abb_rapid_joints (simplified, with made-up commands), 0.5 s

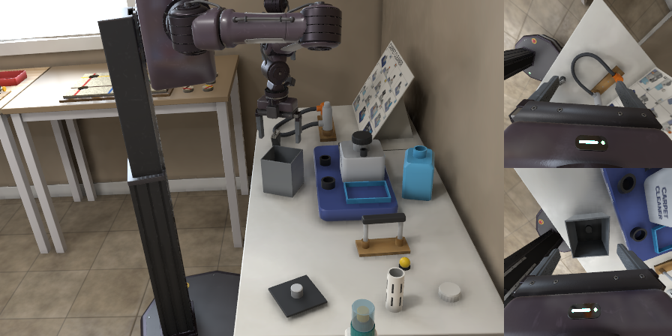R joints 90 26 -114 125 -70 -13 134, 299 -73 182, 0 0 -100, 79 -61 0, 110. L joints 126 71 -137 110 -74 6 -124, 419 374 269, 1 0 -100, 94 34 1, 110. Torso joints 870. Base. Camera -13 -1463 872, 14 86 -49, 98 -20 -8
T_ROB_R: MoveAbsJ [90.3,25.8,-113.9,124.8,-69.9,-13.2,134.2], v10, fine, tool0;
T_ROB_R: g_MoveTo 110.0;
T_ROB_L: MoveAbsJ [126.2,70.6,-136.6,110.3,-74.4,6.2,-124.2], v10, fine, tool0;
T_ROB_L: g_MoveTo 110.0;
Set_torso [870.0];
Set_base [0.0,0.0,0.0];

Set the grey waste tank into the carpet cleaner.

T_ROB_R: MoveAbsJ [87.2,25.2,-116.0,121.5,-67.5,-16.1,131.3], v60, fine, tool0;
T_ROB_L: MoveAbsJ [126.1,70.4,-136.5,110.2,-74.3,6.3,-124.2], v10, fine, tool0;
